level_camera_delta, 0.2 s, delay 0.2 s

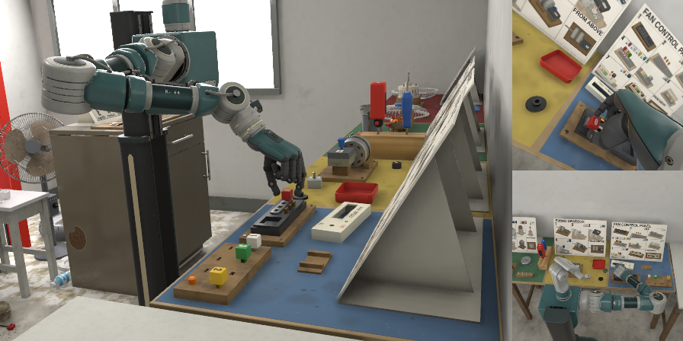R 48 326 1112, 5 100 0, 93 -4 -37, 17, tips 15 24 125, 15 70 126, 7 43 71, -10 40 63, -22 39 56. Camera 383, -1 24 97, 100 6 0

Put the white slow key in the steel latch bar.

R499483496500500500501t500500500i500500500m499500502r500500503l501500503
